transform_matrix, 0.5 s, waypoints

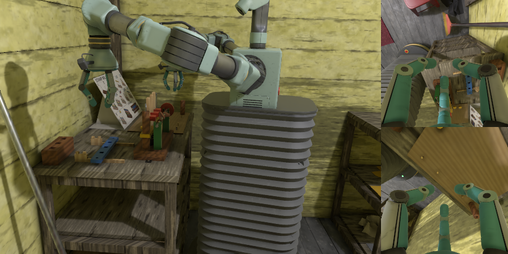R 458 -313 974, 0 2 -100, 43 -90 -2, 42, tips 0 -29 147, 25 14 147, -25 14 147. L 428 478 1059, 0 0 -100, 87 50 0, 34, tips 0 25 146, 22 -13 146, -22 -13 147. Base. Camera -33 1277 1253, 23 -93 -29, -97 -25 3
right matrix: 0.901 0.434 -0.002 0.458 0.434 -0.901 0.016 -0.313 0.005 -0.015 -1.000 0.974; gripper: 0.042; thumb: 0.000 -0.029 0.147; index: 0.025 0.014 0.147; middle: -0.025 0.014 0.147
left matrix: -0.498 0.867 0.001 0.428 0.867 0.498 -0.003 0.478 -0.003 -0.001 -1.000 1.059; gripper: 0.034; thumb: 0.000 0.025 0.146; index: 0.022 -0.013 0.146; middle: -0.022 -0.013 0.147
base: 0.000 0.000 0.000

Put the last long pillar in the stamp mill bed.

right matrix: 0.897 0.442 -0.002 0.471 0.442 -0.897 0.007 -0.521 0.001 -0.007 -1.000 0.918; thumb: 0.000 -0.029 0.146
left matrix: -0.498 0.867 0.000 0.428 0.867 0.498 -0.003 0.478 -0.003 -0.001 -1.000 1.060; thumb: 0.000 0.024 0.146; index: 0.022 -0.012 0.146; middle: -0.021 -0.013 0.147
